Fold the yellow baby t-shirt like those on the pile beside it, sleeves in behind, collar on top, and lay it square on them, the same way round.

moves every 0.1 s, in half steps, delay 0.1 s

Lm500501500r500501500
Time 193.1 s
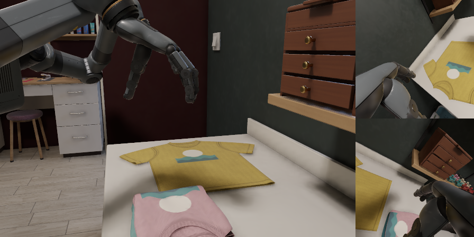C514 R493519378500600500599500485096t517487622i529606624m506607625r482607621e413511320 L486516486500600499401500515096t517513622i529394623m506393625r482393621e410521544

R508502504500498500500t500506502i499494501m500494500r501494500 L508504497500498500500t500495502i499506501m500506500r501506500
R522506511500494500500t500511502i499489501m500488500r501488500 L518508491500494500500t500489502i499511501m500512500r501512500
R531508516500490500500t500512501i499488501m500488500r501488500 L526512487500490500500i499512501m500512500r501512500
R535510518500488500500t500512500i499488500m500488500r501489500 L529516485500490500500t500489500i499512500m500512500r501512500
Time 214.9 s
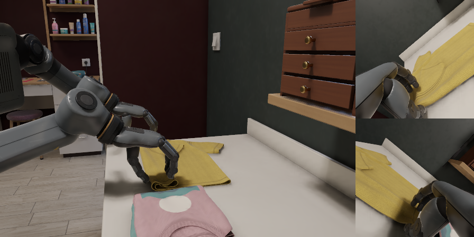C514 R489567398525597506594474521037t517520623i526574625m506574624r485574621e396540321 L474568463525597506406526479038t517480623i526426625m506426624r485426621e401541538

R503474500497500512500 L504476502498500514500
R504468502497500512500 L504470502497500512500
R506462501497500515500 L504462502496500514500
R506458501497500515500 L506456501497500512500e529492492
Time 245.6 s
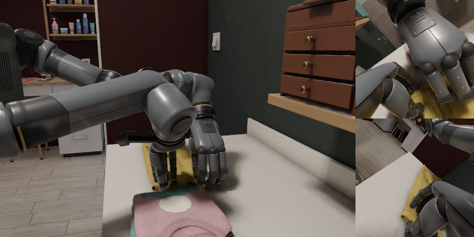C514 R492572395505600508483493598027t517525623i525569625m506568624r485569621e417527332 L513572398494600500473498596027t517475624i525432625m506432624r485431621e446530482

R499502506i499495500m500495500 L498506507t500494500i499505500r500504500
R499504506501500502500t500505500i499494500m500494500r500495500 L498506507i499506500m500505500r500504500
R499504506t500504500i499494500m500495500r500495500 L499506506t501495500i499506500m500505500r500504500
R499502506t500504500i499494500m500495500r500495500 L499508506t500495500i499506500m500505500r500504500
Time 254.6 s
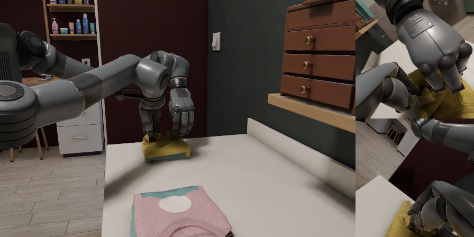C514 R479563458504600508483493598000t512540623i524549624m506554626r487548621e431525361 L500562461494600500473499596000t514462624i524449625m506447625r487453621e424531530

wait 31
R500506500 L500508500
R500512500 L500514500
R499518498503500500500 L500518500504500502500
R499518498506500501500 L500516500507500502500
R499514498507500502500 L500512497508500501500
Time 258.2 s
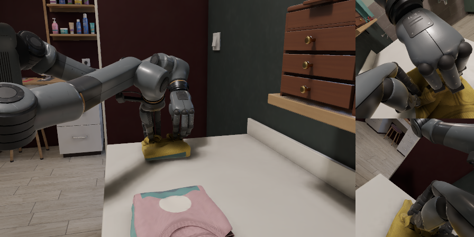C514 R479565458504600509483492598000t512540623i524549624m506554626r487548621e430526361 L500565461493600501473497596000t514462624i524449625m506447625r487453621e424532529

R500510500506500501500 L500510497508500501500
R502506499503500500500 L500506500
hold
R500500500
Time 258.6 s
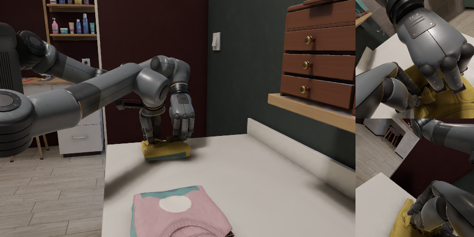C514 R479567458503599513483488598000t512540623i524548624m506554626r487548621e429529360 L500567461492600506473492596000t514462624i524449625m506447625r487453621e425532529

hold
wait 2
R500502500503500500500 L500502500503500500500t509457476
R500502500506500501500t509530485i499485492m500491494r500504500 L498502501504500502500t507467483i499518491m500508494r500495501
R500502503t506506497i500504500m500505498r499515501 L500502503505500503500t504492495i500497499m500495498r499485502
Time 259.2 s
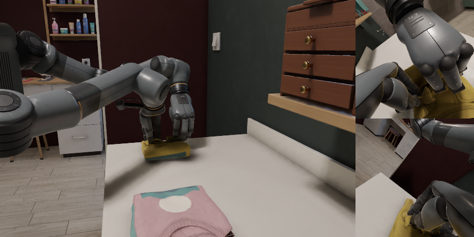C514 R479567458503599513483487598000t512540623i524548624m506554626r487548621e429529360 L500567461492599507473491596000t514462624i524449625m506447625r487453621e425531529

R499502506504500502500t505486501i502519501m500516500r498518500 L499502506t503513500i502483500m500484500r498483500
R498502507t505481501i502520501m500515499r499513500 L498502507503502500500t503517500i502481500m500485499r498481500
R496502508t504479501i502519499m500512500r499509499 L496502508t502520501i502482499m500488500r499489499
R497500510t502485500i501508499m500504500r499506500 L498500507t500508500i501487498m500495500
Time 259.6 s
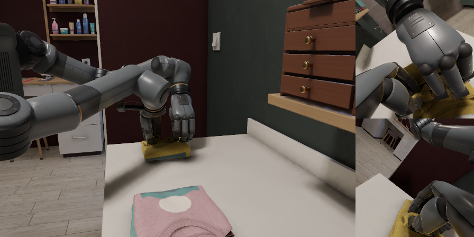C514 R479568460502599516483484597024t517528623i525567625m506569625r486566621e428530360 L500568462491599510474488596024t517473623i525433625m506432624r486432622e425531529

R497500510t502490500i500502500 L499500508m500499500
R497500510t501494500m500499500 L499500511t500498500
R497500510t500497500 L499500511i500498500m500501500
R497500512t499500500i500499500 L497500512i500501501
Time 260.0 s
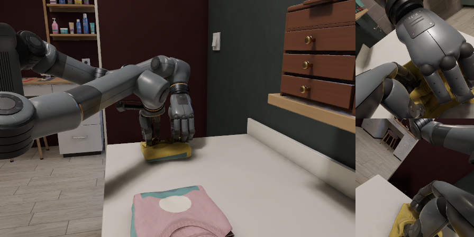C514 R478568462502599516483484597038t518516623i526572625m506571625r485571621e429530362 L499568465491599510474488596035t517478623i526423623m506429624r485430621e424530530

R496500514t500502500 L496500514i500502501e494490512
R495500517t500504500 L495500517i500504501
R497500518t500504501 L497500518i500504501
R495500519t499504501 L495500519i500504501
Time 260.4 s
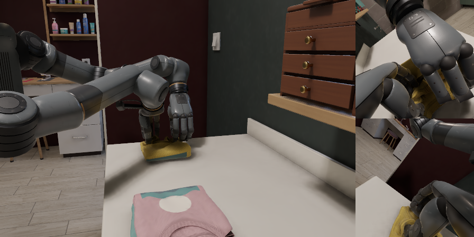C514 R477568465502599516483484597037t518518623i526571625m506571625r485571621e429530364 L499568467491599510474488596033t517477623i526425624m506429624r485429621e423529532

R495500519t499504500 L495500519i500503501
R495500519 L495500519i500503500
R495498519 L495500519i500502500
R495498519 L495498519
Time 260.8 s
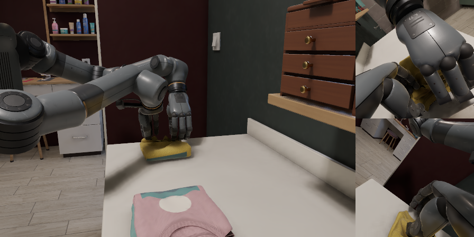C514 R476568469502599516483484597032t517522624i526571625m506571625r485571621e429530367 L498568472491599510474488596031t517477623i526429625m506429624r485429621e421528534

R497496518 L495494517i500499500
R497492515 L497490515
R497486512 L496486514
R496478511497500500500 L496478511497500500500
